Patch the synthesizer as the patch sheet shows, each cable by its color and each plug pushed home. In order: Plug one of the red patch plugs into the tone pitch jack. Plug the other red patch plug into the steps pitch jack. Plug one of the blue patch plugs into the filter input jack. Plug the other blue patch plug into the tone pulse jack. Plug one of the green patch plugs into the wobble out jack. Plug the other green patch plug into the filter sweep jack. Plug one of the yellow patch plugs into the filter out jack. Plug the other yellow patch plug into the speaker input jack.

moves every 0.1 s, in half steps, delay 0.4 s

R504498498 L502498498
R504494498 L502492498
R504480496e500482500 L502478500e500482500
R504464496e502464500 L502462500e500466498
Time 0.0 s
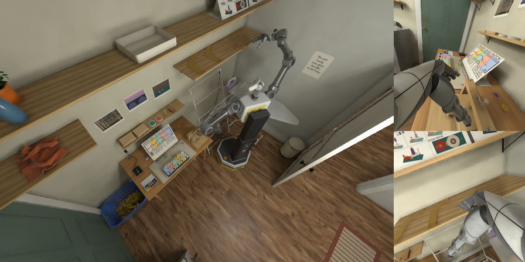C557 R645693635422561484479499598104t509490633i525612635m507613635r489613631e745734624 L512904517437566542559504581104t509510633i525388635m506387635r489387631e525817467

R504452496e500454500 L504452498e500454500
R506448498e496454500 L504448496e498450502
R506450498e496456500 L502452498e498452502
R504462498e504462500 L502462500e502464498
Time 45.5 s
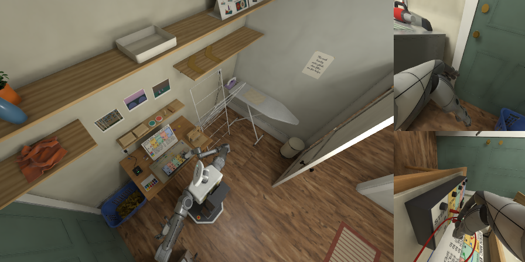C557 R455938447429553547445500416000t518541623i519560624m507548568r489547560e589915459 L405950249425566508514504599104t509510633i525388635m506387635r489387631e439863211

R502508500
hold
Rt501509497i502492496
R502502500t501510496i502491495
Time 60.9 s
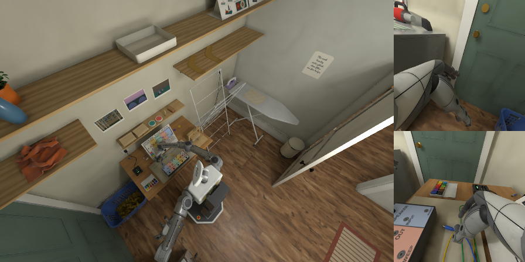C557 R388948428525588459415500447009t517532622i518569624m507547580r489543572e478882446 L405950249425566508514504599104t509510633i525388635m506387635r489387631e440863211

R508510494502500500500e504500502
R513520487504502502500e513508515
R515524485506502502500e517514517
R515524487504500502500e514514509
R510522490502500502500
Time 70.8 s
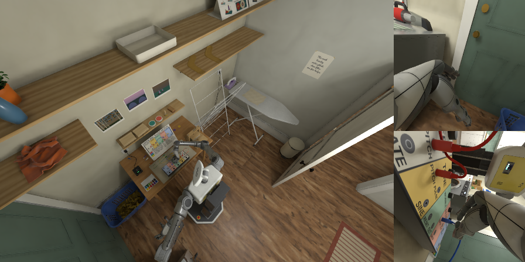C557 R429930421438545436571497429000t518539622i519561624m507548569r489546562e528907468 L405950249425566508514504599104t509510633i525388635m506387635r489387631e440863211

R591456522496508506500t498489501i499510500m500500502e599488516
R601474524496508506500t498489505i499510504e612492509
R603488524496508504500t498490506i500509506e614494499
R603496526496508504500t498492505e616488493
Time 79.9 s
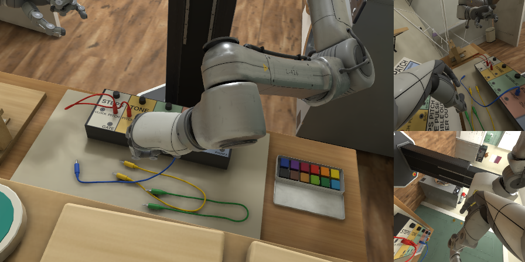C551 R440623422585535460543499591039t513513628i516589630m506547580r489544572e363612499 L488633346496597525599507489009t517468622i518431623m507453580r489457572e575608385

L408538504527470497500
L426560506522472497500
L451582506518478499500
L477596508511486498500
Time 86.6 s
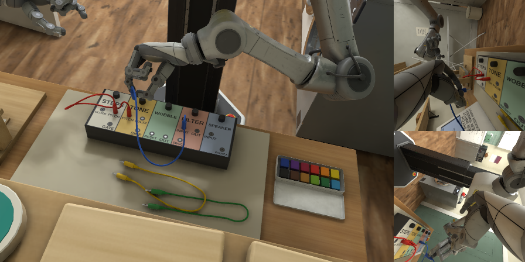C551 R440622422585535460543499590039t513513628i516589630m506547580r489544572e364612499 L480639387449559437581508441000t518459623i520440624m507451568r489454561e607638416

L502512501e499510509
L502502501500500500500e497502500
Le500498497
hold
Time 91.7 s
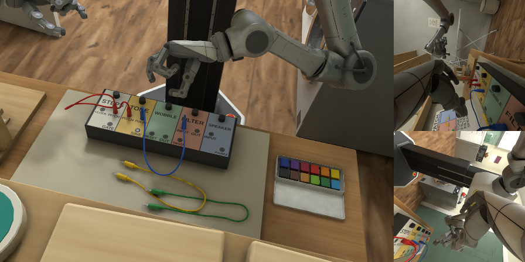C551 R440622422585535460543499590039t513513628i516589630m506547580r489544572e363612499 L493638392453567442588530463027t515479623i516419624m507453579r489456571e614646432

L513490462526476512500e479514505
L513492462526476512500e476514505
L513494462526478512500e474514506
L511496461526478512500
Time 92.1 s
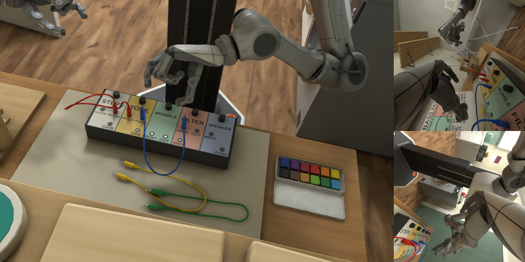C551 R440622422585535460543499590039t513513628i516589630m506547580r489544572e363612499 L495635385456574449589541482039t513487628i516411629m507453580r489457571e611648432

L513496462526478512500
L513498462527476510500
L513498462527476510500
L511498461526476512500
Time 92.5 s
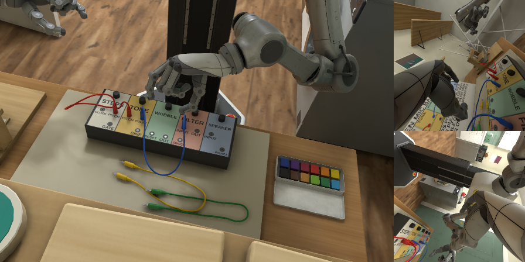C551 R440622422585535460543500590039t513513628i516589630m506547580r489544572e363612499 L497634375457580459585551510039t513487628i516411630m507453580r489457571e605652433

L513502462525478511500
L513504462525478511500t500498498i500502498
L513506462526476512500t501495495i500505495
L513508462526476512500t502492495i501508495
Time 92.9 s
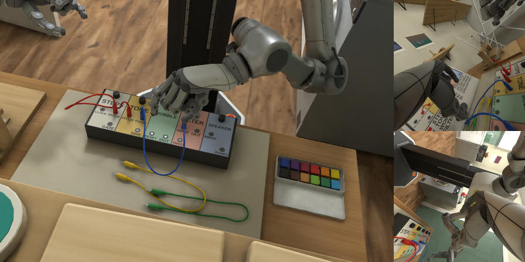C551 R440622422585535460543499590039t513513628i516589630m506547580r489544572e363612499 L499634368457584468578553532039t513487628i516411630m507453580r489457571e601654433

L514512463527478510500t502490496i501509496
L513514465526478512500i501510499
L512520467526476512500t501495500i501510500
L511526468527476510500t501497500i501505500
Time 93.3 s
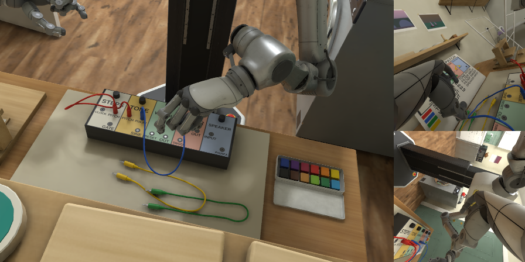C551 R440622422585535460543499590039t513513628i516589630m506547580r489544572e363612499 L501636360454586478566550555033t514483625i516415626m507453580r489457571e595656433

L510530473527478510500t501497500i501505500
L508534476525478511500t500497500
L507538480525476511500t501496500
L505542484527476510500t501495500
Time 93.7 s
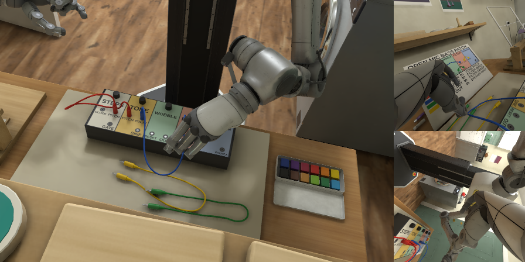C551 R440622422585535460543499590039t513513628i516589630m506547580r489544572e363612499 L504641352449585489549540577018t516475622i518428624m507453580r489457571e587658433

L503544485527476510500t500499500i500502499e483506510
L502546487526478512500t500496499i500506498m500500498r500500499e495504506
L500548490526478512500t500499500i500501500m499500500r500500501e498504506
L496548492525480511500t500498500i500498500r500500501e496502505
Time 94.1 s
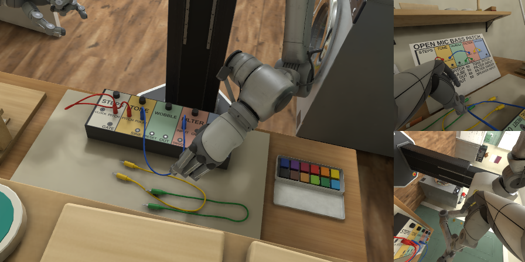C551 R440622422585535460543499590039t513513628i516589630m506547580r489544572e363612499 L505648347444582496534528590013t516471622i518431624m507453580r489457571e582660436

L492544497515486506500m500500501e491504509
L492538501508492503500e486506512
L496522502e490504507
L499506502500498500500e494502501
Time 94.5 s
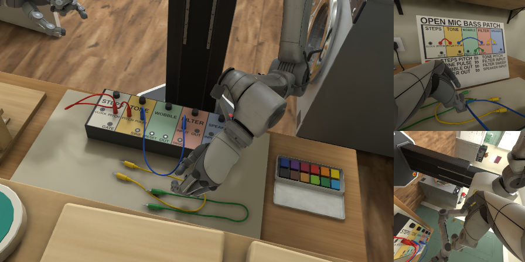C551 R440622422585535460543500590039t513513628i516589630m506547580r489544572e363612499 L504660345436577503515509598009t517468622i518433623m506453580r489457571e580661438

hold
hold
hold
L503498502
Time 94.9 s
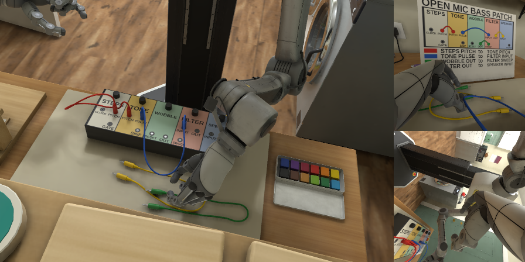C551 R440623422585535460543499590039t513513628i516589630m506547580r489544572e363612499 L502665344435576504511505599009t517467622i518431623m507453580r489457572e578662440

L502500501t500499500i500501500
L492508504e506496495
L481516506501498498500t500495499i500505499m500500498r500500498e510496493
L480522507t500499500i500502500m500500501r500500499
L480522507500498500500t500496499i500503499m500499500
L482520507t500501501i500499501m500500501r500500501e494502505
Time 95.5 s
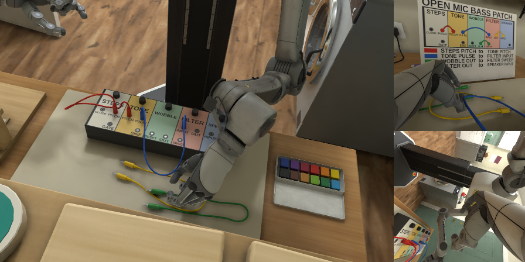C551 R440622422585535460543499590039t513513628i516589630m506547580r489544572e363612499 L501666345435576504511505599008t517467622i518431623m507453580r489457572e579662440

L489516505e507498498
L498512503e514496495
L499510502t500499500i500501500e513496492
Lt501495500i500505500e509496494
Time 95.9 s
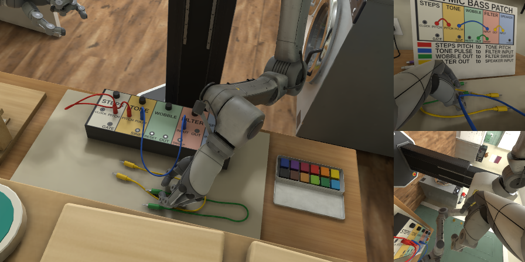C551 R440622422585535460543499590039t513513628i516589630m506547580r489544572e363612499 L497670346435576503510505599004t517464622i518434623m507453580r489457571e578663440

L502502501
Lt501495500i501505500
L503498502t501495500i501505500
L502496501t500499499i500501499
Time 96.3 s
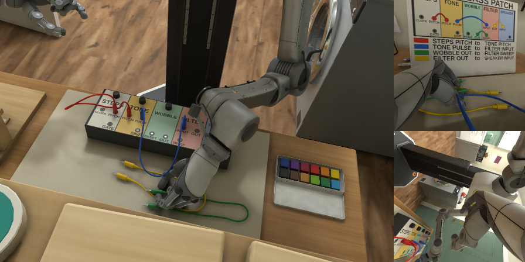C551 R440622422585535460543499591039t513513628i516589630m506547580r489544572e363612499 L496673346435576503510505599003t517463622i519434624m507453580r489457571e580662439

Lt501494498i501506497m500500499r500500499
Lt501489496i502511495m500500497r500500497
Lt501486495i502513494m500500496
L503496502t501489496i501510495r500500497
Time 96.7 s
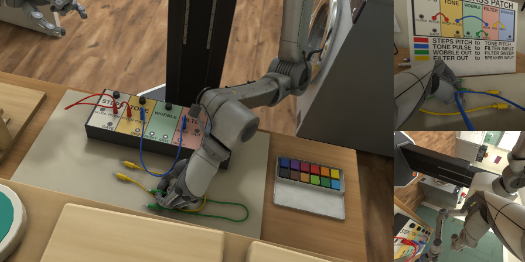C551 R440622422585535460543499590039t513513628i516589630m506547580r489544572e363612499 L496673346435576503510505599000t518459623i519438625m507453580r489457571e581662439

L507490498t501493497i501507497m500500497r500500497
L512482494t501493497m500500497r500500497
L517470490497504498500t501493497m500500497r500500497
L520460490494510495500t501493497m500500497r500499497
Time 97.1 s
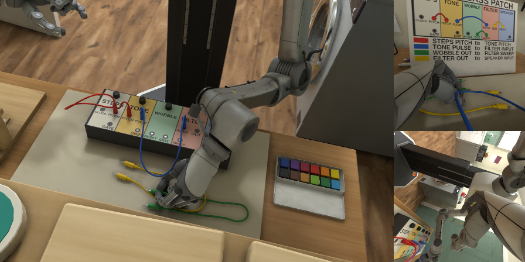C551 R440622422585535460543499590039t513513628i516589630m506547580r489544572e363612499 L496673346435576503510505599000t518459623i519439624m507453576r489456568e580662439

L519458491489518492500
L514462495487524488500t501493497m500500497r500499497
L510464497485528487500t501492497i501508496m500500497
L506466499482530487500t501490496i501509495m500499498r500499498
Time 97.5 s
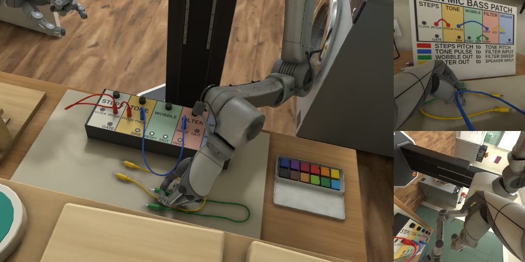C551 R440622422585535460543499590039t513513628i516589630m506547580r489544572e363612499 L499668344437578503513507599000t518459623i519439624m507453572r489456564e584660435

L504468501481530489500t501489496i502510495m500499498
L503468502481530489500t501488495i502512494m500498499r500498499
L502470504481530489500t502486494i503513493
L501470506483528490500t502485493i503514492
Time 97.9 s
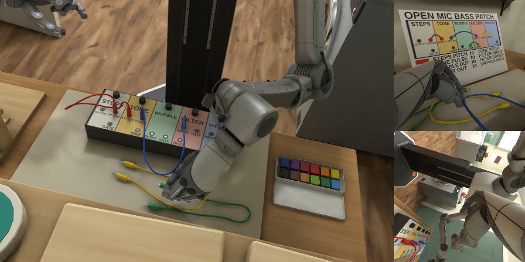C551 R440622422585535460543499590039t513513628i516589630m506547580r489544572e363612499 L501661343446584505533516593000t518459623i519439624m507453569r489455561e593653426

L500470507481528491500t501486494i502513493
L501472508480530490500t501485493i501514492
L499474512480530490500t502485493
L499474512479528492500t502485493
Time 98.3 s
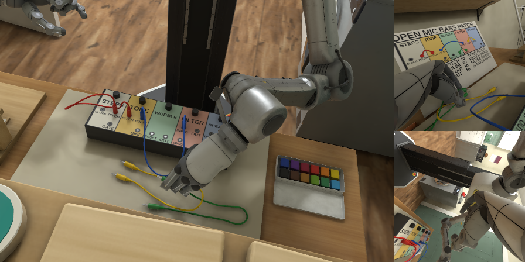C551 R440622422585535460543499590039t513513628i516589630m506547580r489544572e363612499 L501655344455589504554524580000t518458623i521439624m507451568r489453560e600645419

L498476513479528492500t502485493
L498478516480528493500t501487495i502512494
L499480519479528495500t502486494i503514493
L500482520478528493500t501485493i503514492
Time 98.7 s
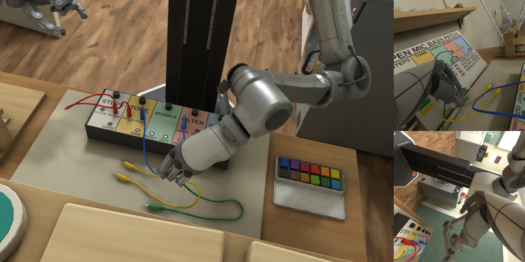C551 R440622422585535460543499590039t513513628i516589630m506547580r489544572e363612499 L501649345462592498572531562000t518458623i519439624m507451568r489453560e605637413

L499482522479528495500t501487494i502512493
L498486523479528495500t501486494i502514493
L498490523478528496500t501487495i502512494
L498488523478528496500t501486494i502514493
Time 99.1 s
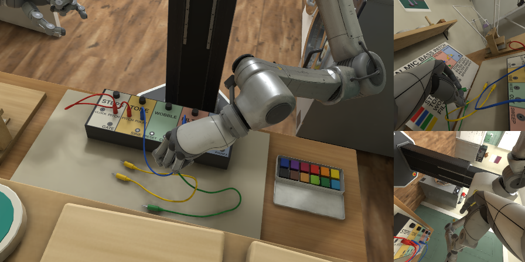C551 R440622422585535460543499591039t513513628i516589630m506547580r489544572e363612499 L501645348466594490585535540000t518458623i520439624m507451568r489453560e609631410

L499492524478528496500t501487494i501512493
L500494527477528498500t501486493i503514492
L500494527477528498500t501487494i503512493
L499494524477528498500t501488495i502511494
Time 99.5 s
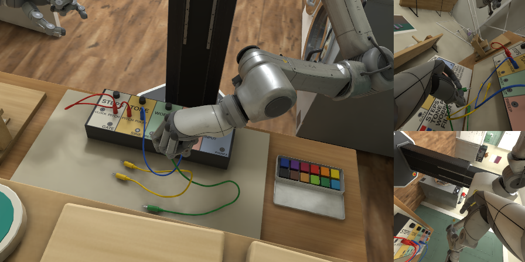C551 R440622422585535460543499591039t513513628i516589630m506547580r489544572e363612499 L500643353467592482592536515000t518459623i519439624m507451568r489453560e613626408

L499496524477528498500t501487494i502512493
L500498527476526499500t501489495i501511494
L500498527476526499500t500493497i501507497m500500499
L500500527476526499500t500493497
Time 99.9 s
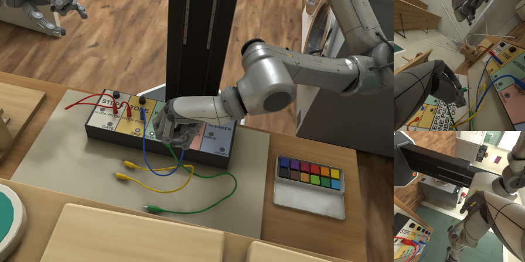C551 R440622422585535460543499591039t513513628i516589630m506547580r489544572e363612499 L499642358464589472593535489000t518458623i520439624m507451568r489453560e617622407

L500500527476528502500t500492496
L500502527476528502500t500492497
L500502527476526502500t500492497i501508496
L500502527476526502500t500492497i501507496
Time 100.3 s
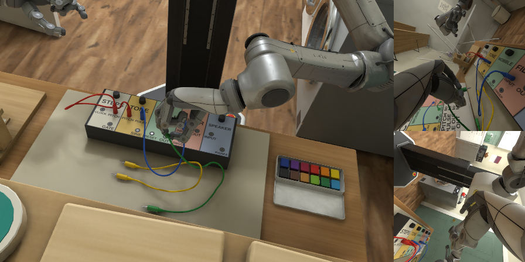C551 R440622422585535460543499591039t513513628i516589630m506547580r489544572e363612499 L499642362459584464590530468000t518459623i519439624m507451567r489453560e619619407

L502504528476526502500t500492497
L502504528475526504500t500492497
L500508527476526505500t500492497i501507497m500500501
L500512527476526505500t500492497
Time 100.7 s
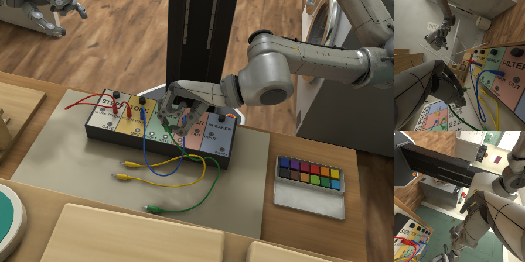C551 R440622422585535460543499591039t513513628i516589630m506547580r489544572e363612499 L498642368449575458579522443000t518459623i519439624m507451567r489453560e622616407

L501518523476526505500t500492497
L501522518478522506500t500493497
L502524511485514504500t500493497
L502522507494508501500t500492497
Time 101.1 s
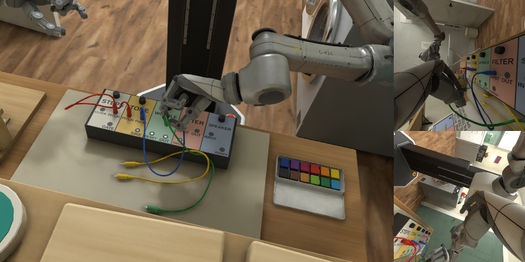C551 R440622422585535460543499591039t513513628i516589630m506547580r489544572e363612499 L497644374438565456566512426000t518459623i519439624m507451568r489453560e624615408

Lt500492497
L502502501500500500500
hold
hold
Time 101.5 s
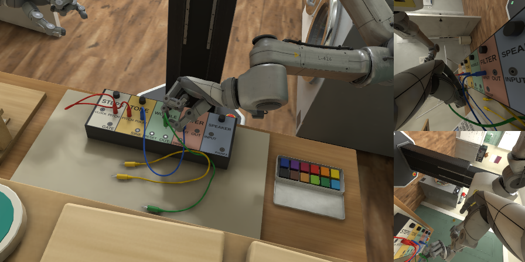C551 R440622422585535460543499590039t513513628i516589630m506547580r489544572e363612499 L497648376431558456557505418000t518459623i519439624m507451568r489453560e625617410

L500498503
hold
hold
hold
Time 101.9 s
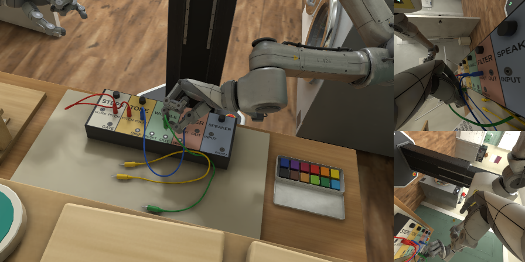C551 R440622422585535460543499591039t513513628i516589630m506547580r489544572e363612499 L497649376431558457556505417000t518459623i519439624m507451568r489453560e625617410

L502506501495500504500
L503514502488500506500
L504518505488500506500
L502516504491500506500
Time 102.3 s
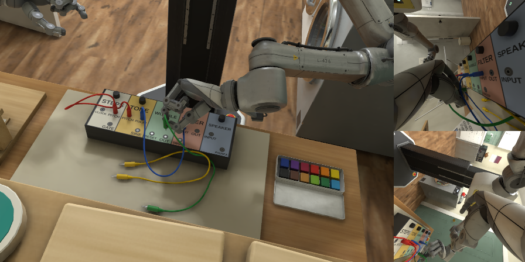C551 R440622422585535460543499590039t513513628i516589630m506547580r489544572e363612499 L497649376431558457556505417000t518459623i519439624m507451568r489453560e624617410

L500512503495500504500
L502510501
L502510501
L502508501
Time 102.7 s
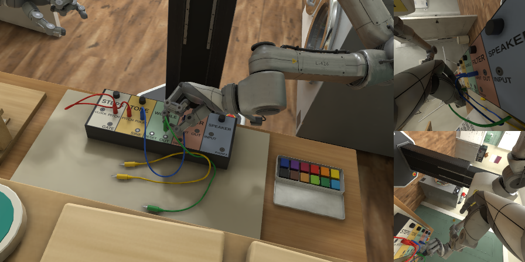C551 R440622422585535460543499591039t513513628i516589630m506547580r489544572e363612499 L497652377429552453556501417000t518459623i519439624m507451568r489453560e625620413

L502508501
L503508502
hold
L502502501t501491496i502509496
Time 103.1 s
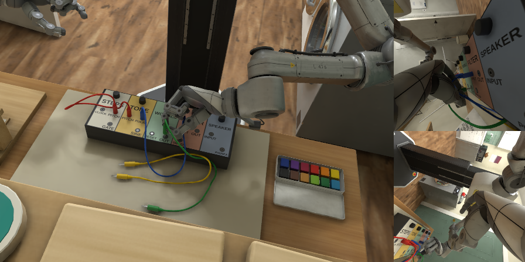C551 R440622422585535460543499590039t513513628i516589630m506547580r489544572e363612499 L497655377428551452556501417000t518459623i519439624m507451568r489453560e625622414

Lt501489496i502510495
Lt501488495i502511494
Lt502484493i503515492
L502504501t503476488i505522486r500501501
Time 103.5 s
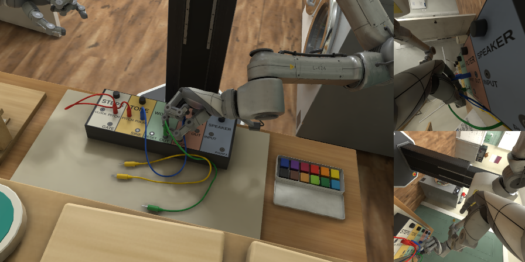C551 R440622422585535460543500590039t513513628i516589630m506547580r489544572e363612499 L497656377428551452556501417000t518459623i519439624m507451568r489453560e625622414

L502508501t503473485i504526482
L503514500t503473485i502526482
L502520501t504472485r500500499
L502520501t503472485
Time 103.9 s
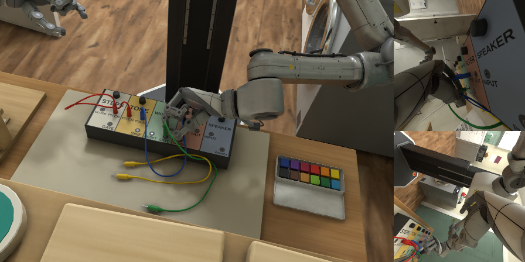C551 R440622422585535460543499590039t513513628i516589630m506547580r489544572e363612499 L497656377428551452556501417000t518458623i522439624m507451568r489453560e625622414

L503522502t503472485
Lt504472485
Lt504472485
Lt504472485
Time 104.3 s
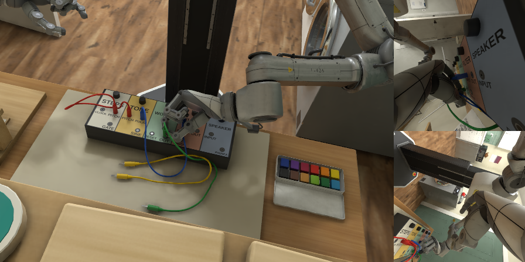C551 R440622422585535460543500590039t513513628i516589630m506547580r489544572e363612499 L497658376428550452556501417000t518458623i519439624m507451568r489454560e625623415

Lt504472485
Lt504472485
L502504501t504472485
L502496501t503473486
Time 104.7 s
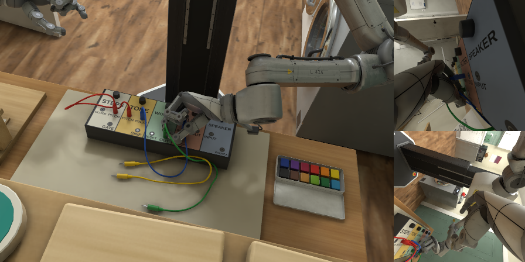C551 R440622422585535460543500590039t513513628i516589630m506547580r489544572e364612499 L497659377428551452556501417000t518458623i519439624m507451568r489454560e624624415

Lt502481490i504519488m500501502r500501502
L503496502t500497496i501504496m500501506r500503506
L508484506t499508499i499493499m500501511r500501508
L515470511t500501500i500500499m500501510r500500508
L521452515502498501500t499504501i499497501m500500507r500500506
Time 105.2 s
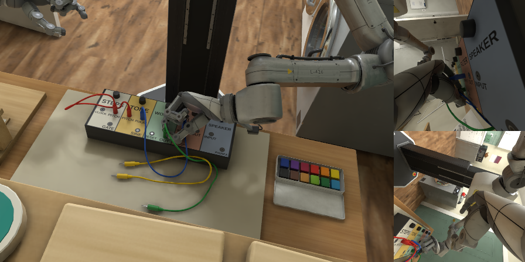C551 R440623422585535460543499590039t513513628i516589630m506547580r489544572e363612499 L497659376429551453556501417000t518458623i519439624m507451568r489454560e625623415

L525442516506494502500t499505500i499496501
L523446512516488505500t499508500i499492501
L517454507524482508500t499510500i499490500
L512458501527478507500t498511500i499490500
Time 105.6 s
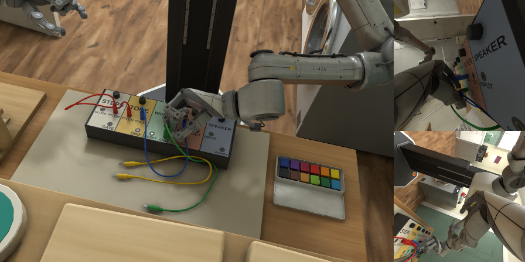C551 R440622422585535460543499591039t513513628i516589630m506547580r489544572e363612499 L499655378429551452556501417001t518462622i519436623m507453579r489456569e628620416

L509460494527478507500t498511500i498489500
L505466489527478507500t498511502i499489502
L501472481527478507500t497512506i499489506
L500476473527478507500i500493505
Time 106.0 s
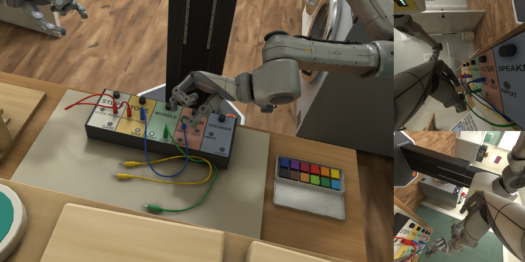C551 R440622422585535460543499590039t513513628i516589630m506547580r489544572e363612499 L503644380432555452564513425014t516471622i518427624m507453581r489456571e633617418

L501482468528476506500t499507504
L501488468528476506500t500501501
L498492469527478507500
L498492469525478506500
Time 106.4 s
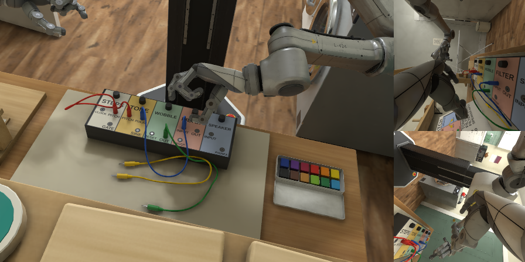C551 R440622422585535460543499590039t513513628i516589630m506547580r489544572e363612499 L505637376437562453575531441036t513485627i516412628m507453581r489456571e633618419

L501492468525476506500
L501496468527476507500
L501496468527478507500
L501496468525478506500
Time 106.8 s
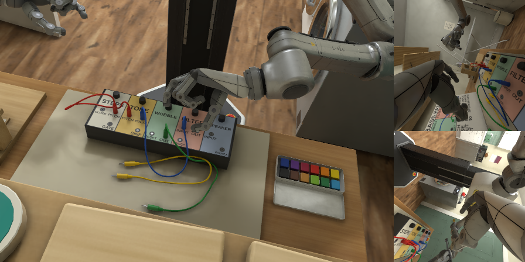C551 R440622422585535460543499590039t513513628i516589630m506547580r489544572e363612499 L504635369442570458581545463039t513487629i516411630m507453581r489456572e630622419

L501496468525476506500
L501498468527476507500
L500498470526478504500
L501500468526478504500
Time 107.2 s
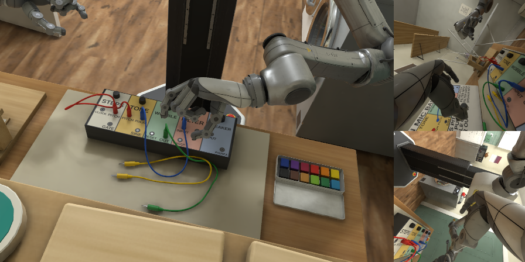C551 R440622422585535460543499590039t513513628i516589630m506547580r489544572e363612499 L504634362445575463583554487039t513487629i516411630m507453581r489456572e625628420

L501500468525476506500
L501502471527476507500
L501504471527478507500
L502508470525478506500
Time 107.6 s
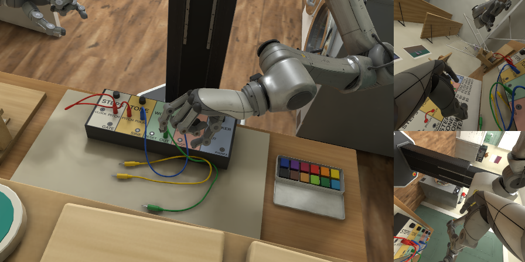C551 R440622422585535460543500590039t513513628i516589630m506547580r489544572e363612499 L504634355448580471581557513039t513488629i516411630m507453581r489456572e618634420

L500508470526476504500t500498498i500502498
L501512471526476504500t501495495i500505495
L502514474525478506500t502492494i500508494
L502520477526478504500t502490496i501509497
